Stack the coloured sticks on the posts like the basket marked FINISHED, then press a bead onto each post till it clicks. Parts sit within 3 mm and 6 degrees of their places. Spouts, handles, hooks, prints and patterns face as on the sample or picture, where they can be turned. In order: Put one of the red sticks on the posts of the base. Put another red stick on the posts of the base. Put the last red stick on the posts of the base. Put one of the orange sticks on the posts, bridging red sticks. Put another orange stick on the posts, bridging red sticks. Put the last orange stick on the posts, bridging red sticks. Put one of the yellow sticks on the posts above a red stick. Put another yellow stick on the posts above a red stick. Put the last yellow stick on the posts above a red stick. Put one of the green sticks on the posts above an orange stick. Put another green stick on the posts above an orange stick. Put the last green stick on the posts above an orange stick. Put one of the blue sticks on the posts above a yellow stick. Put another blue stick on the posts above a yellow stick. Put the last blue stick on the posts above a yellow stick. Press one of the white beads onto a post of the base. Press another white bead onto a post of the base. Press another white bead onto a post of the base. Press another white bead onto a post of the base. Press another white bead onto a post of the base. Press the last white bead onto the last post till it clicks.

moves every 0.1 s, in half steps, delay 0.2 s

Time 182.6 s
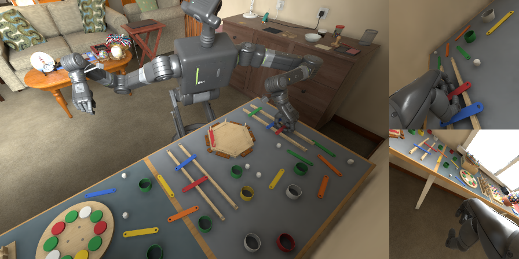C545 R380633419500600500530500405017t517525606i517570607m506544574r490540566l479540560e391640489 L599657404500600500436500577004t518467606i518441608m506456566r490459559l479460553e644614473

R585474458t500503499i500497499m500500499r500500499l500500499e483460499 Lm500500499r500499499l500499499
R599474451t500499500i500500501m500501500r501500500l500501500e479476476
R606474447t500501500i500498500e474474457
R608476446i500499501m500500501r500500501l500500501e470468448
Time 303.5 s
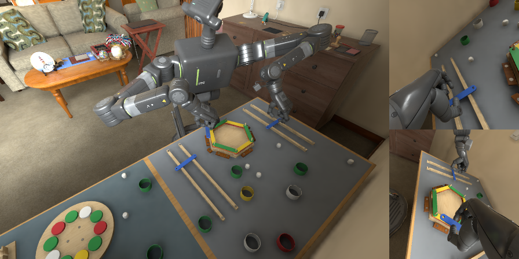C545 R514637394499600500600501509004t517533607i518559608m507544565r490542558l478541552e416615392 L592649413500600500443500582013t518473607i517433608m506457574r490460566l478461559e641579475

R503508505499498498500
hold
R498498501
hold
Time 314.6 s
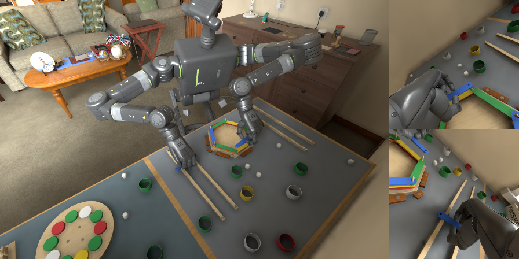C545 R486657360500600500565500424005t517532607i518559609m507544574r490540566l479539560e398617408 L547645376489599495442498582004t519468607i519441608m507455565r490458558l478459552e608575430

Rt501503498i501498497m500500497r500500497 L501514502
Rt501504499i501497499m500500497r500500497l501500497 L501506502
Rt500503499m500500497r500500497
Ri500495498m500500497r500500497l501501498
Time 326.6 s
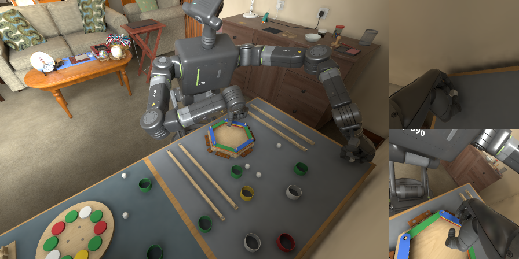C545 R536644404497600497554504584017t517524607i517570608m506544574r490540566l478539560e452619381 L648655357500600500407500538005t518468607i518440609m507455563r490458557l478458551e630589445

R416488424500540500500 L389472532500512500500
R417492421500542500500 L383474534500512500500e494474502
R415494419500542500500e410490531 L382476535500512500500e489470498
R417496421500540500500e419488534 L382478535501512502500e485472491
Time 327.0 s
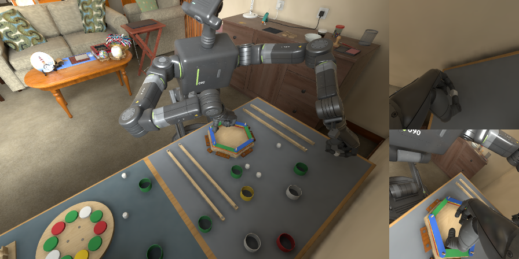C545 R518641387497600499577503563017t517524607i517570608m506544574r490540566l478539560e432618385 L627649363500600500411501545005t518468607i518440609m507455563r490457556l478458551e630583448

R415496422497540499500e426486537 L382476535501514502500e480474487
R416500424498542501500 L382478535503514501500
R417502421498542501500 L382480535502514499500
R418502420500542500500 L382482535500512500500
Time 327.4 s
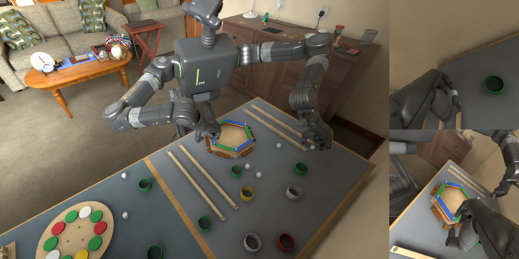C545 R504640374497600499590503543017t517524607i517570608m506544574r490540566l478539560e417616392 L607646369500600500414500551005t518468607i518440609m507455563r490457556l478458551e627578447

R418504423499540498500 L384484536501512502500e460478469
R419502424499540498500 L384484536501512502500e454474466
R418504423497540499500 L383484537501514502500e447474463
R418504423498542501500 L383486537500514500500
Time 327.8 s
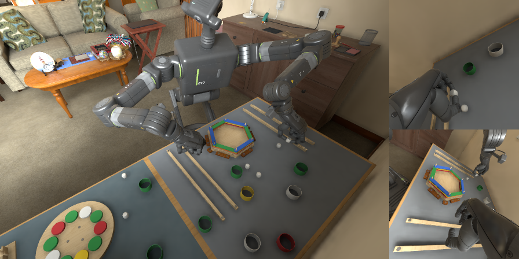C545 R488641358498600500599502517017t517524607i517570608m506544574r490540566l478539560e408615398 L585643375500600500419500558005t518468607i518441609m507455563r490457556l478458551e620573441

R419508424498542501500 L394490532500512500500
R420508423499542498500 L411496528501508502500
R419508421499542498500 L438502519501506502500
R418508423499540498500 L469510511
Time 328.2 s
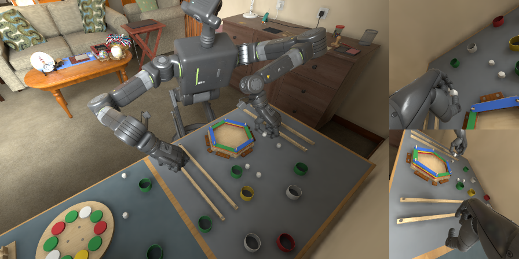C545 R472643343498600501599502489017t517524607i517570608m506544574r490540566l478539560e404614402 L563640381501600500424501565005t518468607i518441609m507455563r490457556l478458551e609570434

R419510424498540501500 L492512506
R419510424498540501500e502494496
R422510425497542499500 Le497498499
R422512425497540499500
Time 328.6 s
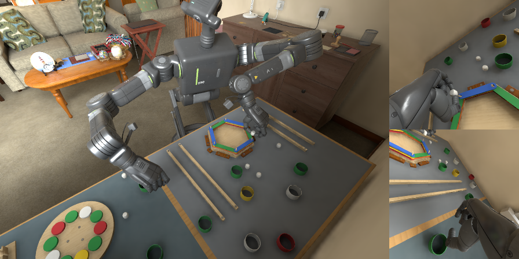C545 R456645328499600501593501463017t517524607i517570608m506544574r490540566l478539560e403614402 L557642383501600500425500566005t518468607i518441609m507455563r490457556l478458551e607571431

R429512432497536499500
R441512443498530501500
R459510460498522501500
R475506476498514501500
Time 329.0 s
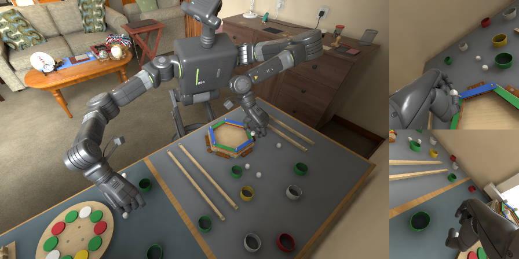C545 R441648314500600501580500440017t517524607i517570608m506544574r490540566l478539560e406613400 L557642383500600500425500566005t518468606i518441609m507455563r490457556l478458551e606571432

R488504489498508501500
hold
hold
hold
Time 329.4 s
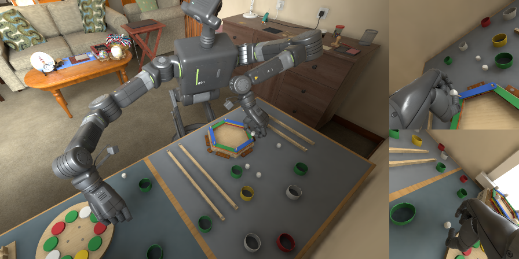C545 R436650309500600500574500433017t517524607i517570608m506544574r490540566l478539560e408613398 L557642383500600500425500566005t518468606i518441609m507455563r490457556l478458551e607571432

hold
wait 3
R502496503 L504498502t499496498i502508495m500500499
R505496504
hold
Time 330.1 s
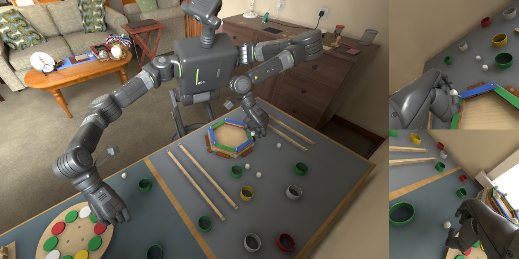C545 R436650309500600500574500433017t517524607i517570608m506544574r490540566l478539560e408613398 L557642383500600500425500566005t518468607i518441608m507455563r490457556l478458551e607571432

R502496503
hold
hold
R502510503499500498500 L502506503496502498500
R502526503 L503514505492502496500
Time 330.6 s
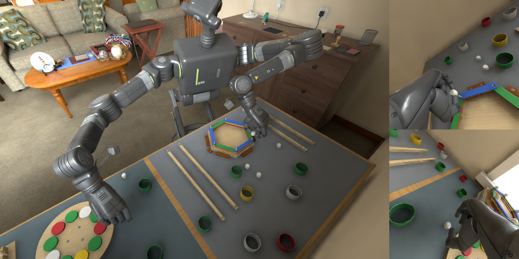C545 R436650309500600500574500433017t517524607i517570608m506544574r490540566l478539560e407613399 L557642383500600500425500566005t518468607i519441608m507455562r490457556l478458551e607571432

R502536503 L503522505493502493500
R504532502500500500500 L502522503
R504526502 L501520502
R502518503 L501516504
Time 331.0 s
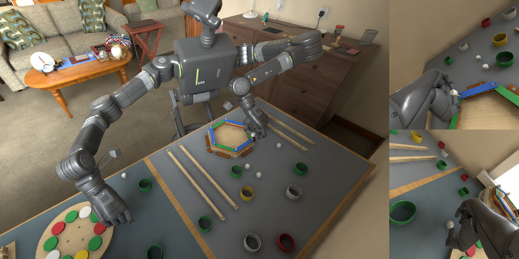C545 R436655309500600500574499433017t517524607i517570608m506544574r490540566l478539560e407616399 L558646383504600497426505567005t518468607i519441608m507455562r490457556l478458551e606572430

R501508502 L502510503498500501500
hold
L501500502
R502496503
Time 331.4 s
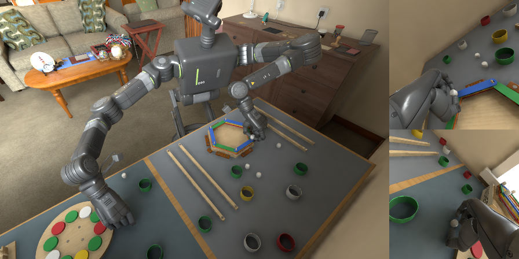C545 R437659309500600500574500433017t517524607i517570608m506544574r490540566l478539560e407617399 L558649383504600496426505567005t518468607i519441608m507455562r490457556l478458551e606574430

hold
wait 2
Rt500505500i500495500 L501502502
L501504502t500497499i501506497
Ri500495500 L501504502t500499500i500502499
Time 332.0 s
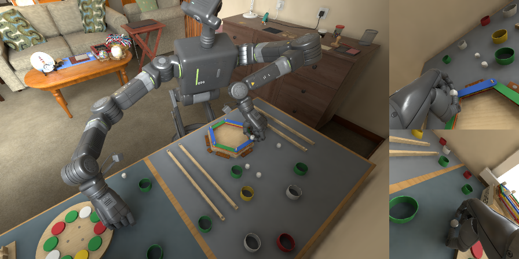C545 R437659309500600500574500433017t517524607i517569608m506544574r490540566l478539560e407617399 L558649383504600496426505567005t518468607i519441608m507455562r490457556l478458551e606574430

Rt500502500i500495500 Lt500501500i500499500
Ri500495500 Lt500501500i500499500
Rt500502500i500495500 L502498503t500502500i500498500
Rt500503500i500495500 Lt500503500i500498500
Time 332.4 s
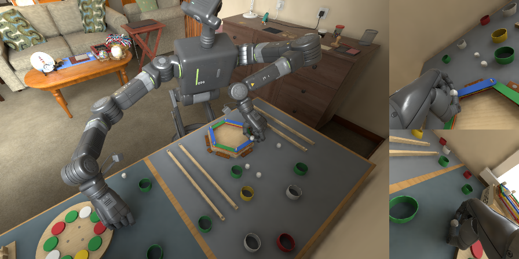C545 R437659309500600500574500433008t517530607i518562608m506543574r490540566l478539560e407617399 L557650383504600496426505567007t518469607i519439609m507455562r490457556l478458551e606574429

Ri500499500 Lt500505500i500496499
Rt501501498i501498498r500500499 Lt500502499i500496499m500501502r500501502l500501501
Rt501503497i501496497m500500498r500500497l501500498 Li499497500m500501506r500503503l500501504
Rt501505497i501493496m500500497 Lt500499500i499499500m500500507r500502506l500501503
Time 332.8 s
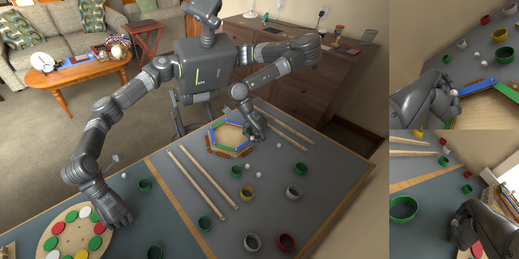C545 R437659309500600500574500433006t517531607i518561609m506543574r490540566l478539560e407617399 L558650383504600496426505567012t518473607i519436608m507455562r490457556l478458551e606574429

Ri501494497m500500497r500500497l501501497 Lt500499500m500500506r500500504l501501505
Rt500505498i501493497m500500497r500500497 L501490502m499500506r500500503
Rm500500497r500500497l501501498 L501482502501500502500r500500502l500500503
Rm500500497r500500497l500500498 L501476502r500500502l500500502
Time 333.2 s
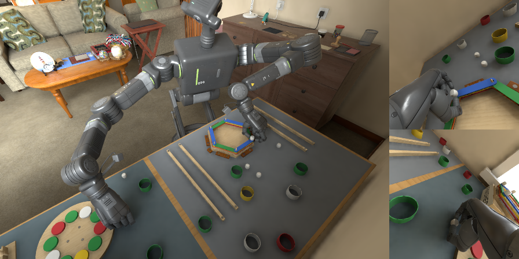C545 R437659309500600500574500433005t518532606i518560608m506544570r490540562l479540556e407617399 L558649383504600496426505567012t518472606i518434608m506456571r490459562l478460557e606574430

L501476502504500502500t500497500i500503500m500500501r500500503l501501502e500488507
Rm500500497r500501497l500500498 L501480502502500503500t500495500i500505500e500486507
L501488502503500505500e501494504
Rm500500497r500501498l500501498 Li501505500
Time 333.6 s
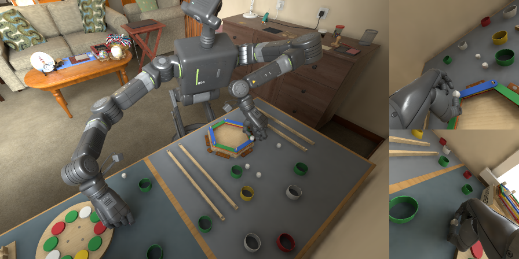C545 R437659309500600500574500433005t518532606i518560608m506544567r490540560l479540554e407617399 L558646383502600498426503567009t518471606i518436608m506456574r490459565l479461559e606572431

L501500502502500503500t500498500i501505500
Li501505500
Rt499504498m500501499r500501499l500501499 L501502502501500502500t500498500i500505500
L502502503t500497500i500505500
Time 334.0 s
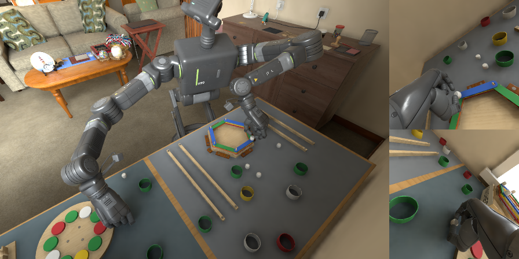C545 R437659309500600500574500433005t518532606i518560608m506544564r490541557l478541552e407617399 L557645383500600499426501567002t518466607i519442608m506456574r490459566l479461560e607572432

L502504503t500497500i501505500
Rm500501499r499501499 L501506502t500497500
L499510503t500497500i500502500
L499516503t500497500
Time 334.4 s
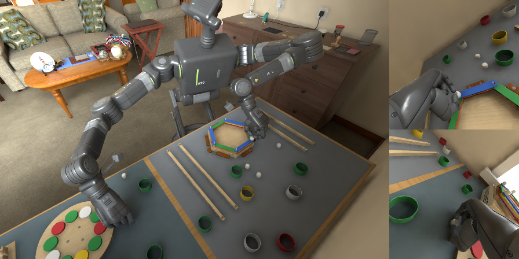C545 R437659309500600500574500433005t518532606i518560608m506545563r490542556l478542551e407617399 L558646383500600499426500567000t518463606i520448608m506456574r490459566l479461560e607572431

R501498502 L502522503t500496500
L502528503
L502530503
L502532503i500501501
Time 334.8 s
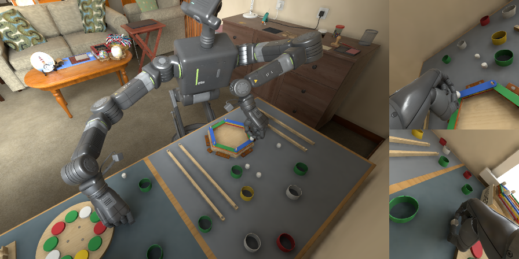C545 R437659309501600500574499433006t518532606i518560608m506545562r489543556l478542551e407617399 L557647383500600498426501567000t517461605i519448607m506456574r490459566l479461560e607573431

hold
Lt501503502i500499502
Lt501501501i500500501
Lt501498501i500502501m500500497r500500497l500500498
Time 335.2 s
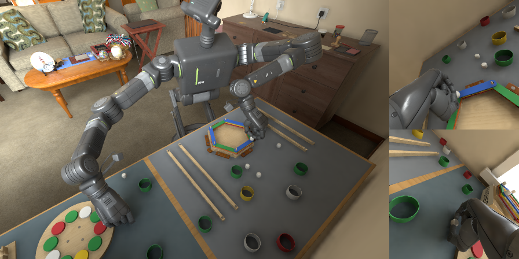C545 R437659309500600500574500433006t518532606i518560608m506545562r489543556l478542551e408617399 L557647383500600498426501567000t517461604i519448606m506456574r490459566l479461560e607573431

Lt501496501i500503501
Lm500500497r500500497l501500497
R501496497 Lm500500497r500500497
Lm500500497l501499497
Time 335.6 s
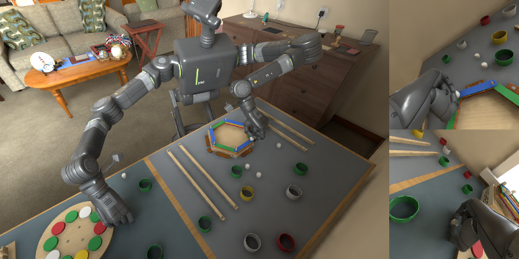C545 R437659309500600500574500433006t518532606i518560608m506545562r489543556l478542551e408617399 L557647383500600498426501567000t517462602i520448604m506456571r490460563l479461558e608574431

Lm500500497r500500497
hold
Lm500500497r500499497l500500498
hold
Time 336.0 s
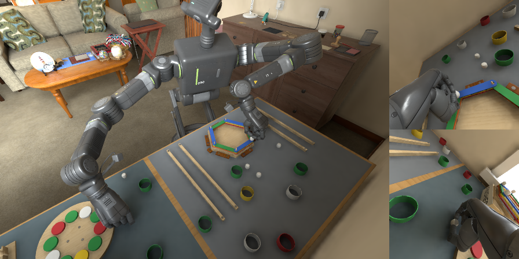C545 R437659309500600500574500433006t518532606i518560608m506545562r489543556l478542551e408617399 L557647383500600498426501567000t517462602i520448604m506456567r490460559l479460554e608574431

R500494500 L502518503i500501501m500500497l500500498
R501486502 L502504503m500500497r499499498l500499499
R503480501 L503484501504502499500
R506476506 L501462494502508499500
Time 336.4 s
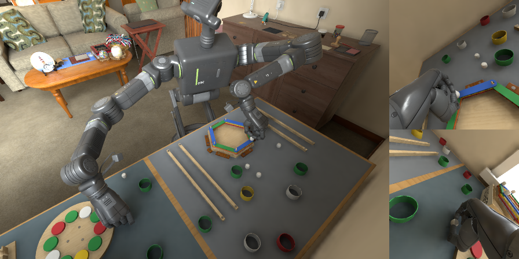C545 R436658309500600500574500433006t518532606i518560608m506545562r489543556l478542551e408617399 L557647383500600499426501567000t517462603i520448604m506456564r490459557l479460552e608574431

R515474516500498500500 L500454486500518500500t501499501i500499501m500499500r500499500
R532472534500496500500e481488515 L499466477500530500500t500506503i499492502m500500504r500501502l500500502e512486514
R553474551500494500500 L500486467500538500500t499512502i498485502m500501509r500501505l500501503
R572474565500492500500 L501498461500542500500t499513501i498485501m500500508r500502508l501502507
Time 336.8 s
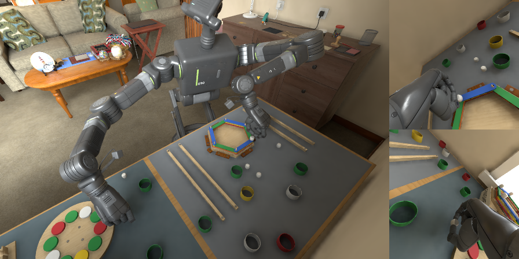C545 R439654311500600500575500434006t518532606i518560608m506545562r489543556l478542551e406615400 L557641380500600500433500575000t518461605i519446606m506456564r490458557l479459552e609571433

R585476574500490500500 L500502460498542501500t499510501m500500506l501501506
R590476577502488499500 L500504460498542501500t499505500m500500504r500500504
R592478581502488499500 L498504461498542501500t500502500r500500502
R590478582502488499500i502492496 L499506462500542500500e513518501
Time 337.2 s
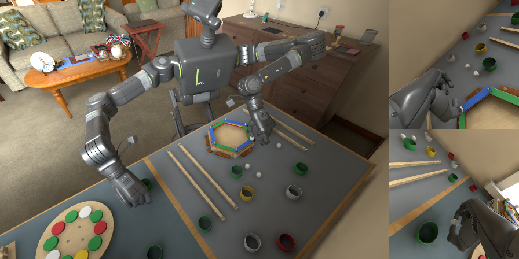C545 R454650324500600500579500439006t518532606i518560608m506545562r489543556l478542551e400614405 L557641372500600500457500590016t517475607i517431607m506456573r490460565l479461559e613573435

R590480582500488500500e495492503 L500506460500540500500e510516501
R589480580500488500500 L501506461497540499500
R592478581500488500500 L500506460498542501500
R592482581502488499500 L499508462498542501500
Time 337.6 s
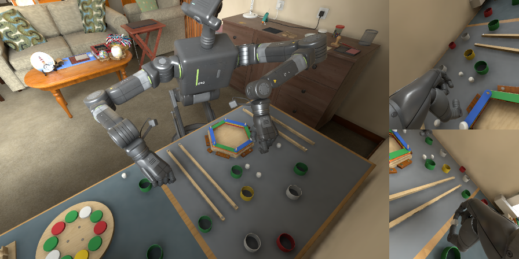C545 R471646339500600499584500445006t518532606i519560608m506545562r489543556l478542551e399613407 L557642364500600500483500598017t517475607i517431607m506457574r490460566l479461560e615577435

R592482581502488499500 L498510461500542500500
R589484580502488499500 L499510462500542500500
R592482581500488500500 L498510461500542500500e497526488
R592484581500490500500e539498465 L499510462498542501500e494526487
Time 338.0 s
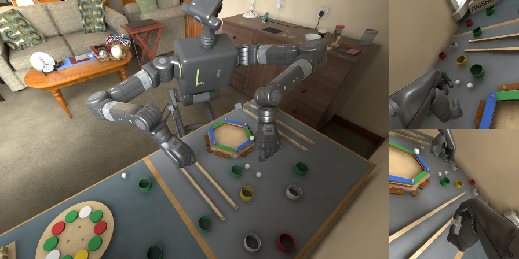C545 R488643354500600500588500452006t518532606i519560608m506545562r489543556l478542551e402614403 L556644356500600500511500599017t517475607i517431607m506457574r490460566l479461560e617582434

R592486581500490500500 L499510462498540501500
R589488580500488500500 L499512462498540501500
R580492574502488499500 L498514465498538501500
R570496562502490499500 L499514469498532501500
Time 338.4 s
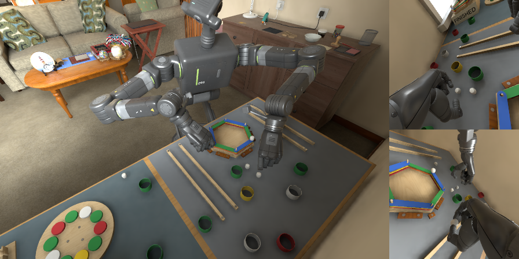C545 R506640369500600500591500458006t518532606i519560608m506545562r489543556l478542551e410613396 L556647349500600500536500593017t517475607i517431607m506457574r490460566l479461560e615587431

R549502545 L501510480499524498500
R527510526 L501508490499514498500
R508512509 L499506496500508500500
hold
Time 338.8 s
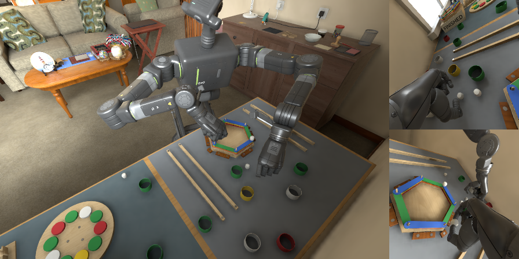C545 R516641379500600500593500462006t518532606i519560608m506545562r489543556l478542551e418615391 L556649344500600500552500585017t517475607i517431607m506457574r490460566l479461560e613593429

hold
R501498502
hold
hold
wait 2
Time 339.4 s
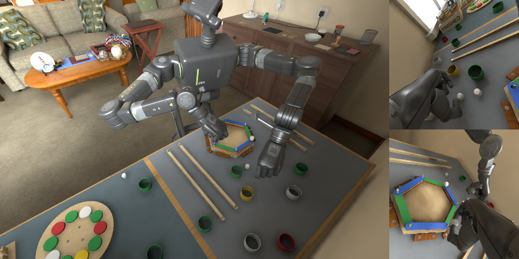C545 R516642378501600501593500462006t518532606i519560608m506545562r489543556l478542551e418615391 L556650343500600500553500585017t517475607i517431607m506457574r490460566l479461560e613594428

hold
hold
R501498504
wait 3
R501510502496498498500 L501512502
R502520503495498496500 L502528503499500498500
R502526503 L502538503
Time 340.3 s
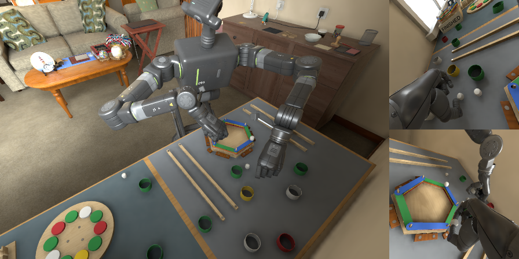C545 R516642379501600500593499463006t518532606i519560608m506545562r489543556l478542551e418616392 L556650343500600500553500585017t517475607i517431607m506457574r490460566l479461560e613594428

R501522502 L501534502
R501518502t501503499 L501528502e498512497
R499514503e497502502 L499520503
R499508503 L499508503
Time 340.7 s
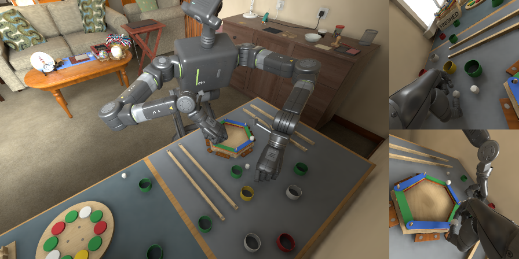C545 R516648379502600499593497463006t518532607i519560608m506545562r489543556l478542551e417618393 L556658343500600500553500585017t517475607i517431607m506457574r490460566l479461560e613598428

hold
hold
hold
L501498502
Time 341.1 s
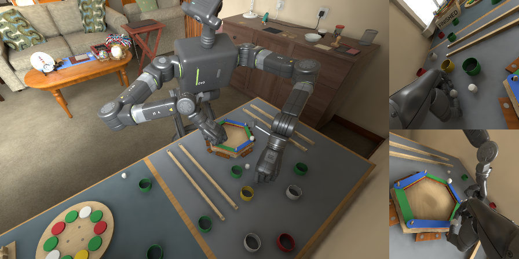C545 R516648379502600499593497463006t518532607i519560608m506545562r489543556l478542551e416618393 L556659344500600500553500585017t517475607i517431607m506457574r490460566l479461560e613598428

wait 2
R501502502 Lt500495500i500505500
R501504502i501494497
R501504502t500501500i500498499 Li500505500
Rt500499500i500501500 Li501505500
Rt500498500i500501500 Li501505500
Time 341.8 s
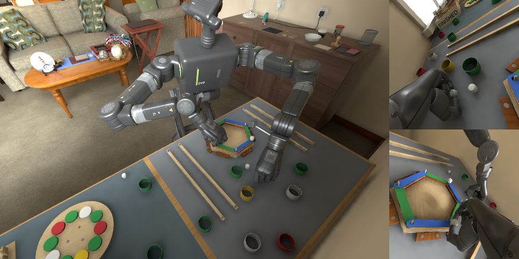C545 R516649379502600499593497463006t519532607i519560608m506545562r489543556l478542551e416619393 L556659343500600500553500585010t517471607i517435608m506457574r490460566l479461560e613598428

Rt500498500i500502500 Lt501498500i501505500
Rt500497500i500502499 Lt500497500i500505500
Rt500496500i500503500 Lt500499499i500501499
Rt499499500i499504500m500499504r500498502l500499501 Lt500497498i500503498m500500498r500500498l500500498
